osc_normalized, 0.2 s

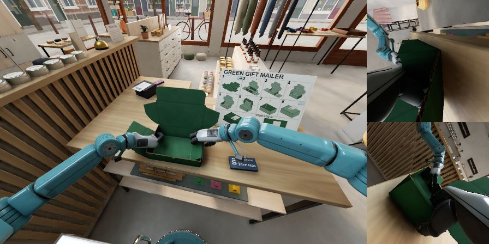R 498 -21 863, 30 18 -94, 1 98 19, 42, tips 15 19 124, 21 76 126, 4 75 126. L 518 190 856, 85 -7 -53, 8 100 0, 0, tips 17 -38 124, 25 -49 124, 4 -51 123. Base. Head 8 45. Camera 163 11 1327, 70 10 -71, 14 -99 0

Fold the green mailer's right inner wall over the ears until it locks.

[0.000, 0.000, 0.000, 0.000, 0.000, 0.000, 0.15, 0.000, 0.000, 0.000, -0.005, -0.011, -0.003, 0.000, 0.000, 0.000, 0.000, 0.000, 0.000, 0.000, 0.000, 0.000, 1.00, 0.000, 0.000, 0.000, 0.000, 0.000, 0.000, 0.000, 0.000, 0.000, 0.000, 0.000, 0.000, 0.000, 0.000]
